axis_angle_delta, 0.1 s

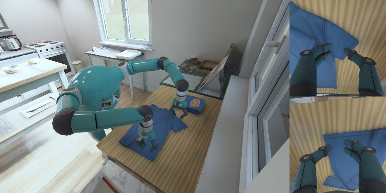R 561 -159 70, 0 -1 -100, -100 2 0, 30, tips 0 -24 145, 12 23 146, -12 23 147. L 607 148 72, -2 1 -100, 100 -2 -2, 29, tips 0 24 146, 12 -23 147, -12 -22 146. Base. Camera 815 -514 687, -48 68 -56, 83 55 -5

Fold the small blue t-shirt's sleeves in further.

right position: 1.9 0.1 -1.3; rotation: 0.05 -0.98 -0.20 0.3; gripper: 3.0; thumb: 0.0 0.0 0.0; index: 0.0 0.0 0.0; middle: 0.0 0.0 0.0
left position: 2.4 -0.5 -1.4; rotation: 0.07 -1.00 -0.01 0.4; gripper: 3.0; thumb: 0.0 0.0 0.0; index: 0.0 0.0 0.0; middle: 0.0 0.0 0.0
base: 0.0 0.0 0.0
